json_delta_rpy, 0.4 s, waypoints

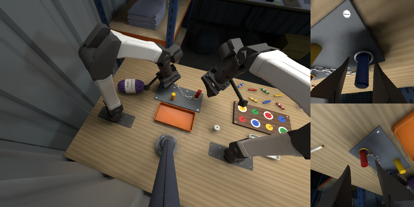R 292 -141 922, 14 26 -96, -85 53 2, 50. L 320 111 833, 23 -23 -95, 67 74 -1, 50. Camera -100 21 1426, 43 15 -89, 33 -95 0

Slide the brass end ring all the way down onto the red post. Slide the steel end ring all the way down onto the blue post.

{"right": {"rotation": {"roll": 0.0, "pitch": -0.1, "yaw": -0.1}}, "left": {"position": {"x": -15.6, "y": 17.0, "z": 64.3}, "rotation": {"roll": -0.6, "pitch": -1.3, "yaw": 0.0}}}
